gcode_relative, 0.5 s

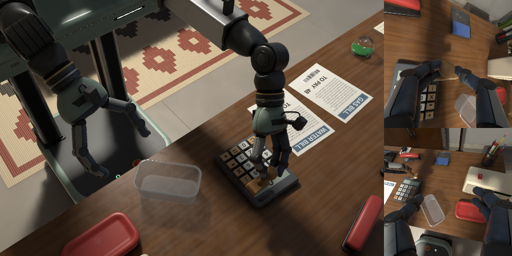R 637 -159 285, 68 17 -71, 22 -98 -2, 94, tips 0 -56 145, 12 55 146, -12 55 146. L 790 101 140, 51 -36 -78, -3 -92 40, 22, tips 0 20 145, 12 -19 147, -12 -19 147. Camera 1029 -300 859, -48 38 -79, 62 78 -1

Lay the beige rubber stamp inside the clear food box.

T1 G91 G1 X13.9 Y66.6 Z-40.2 A13.7 B1.9 C-13.5 S95.8
T2 G91 G1 X-34.7 Y-36.6 Z13.9 A-11.6 B11.7 C9.3 S7.5
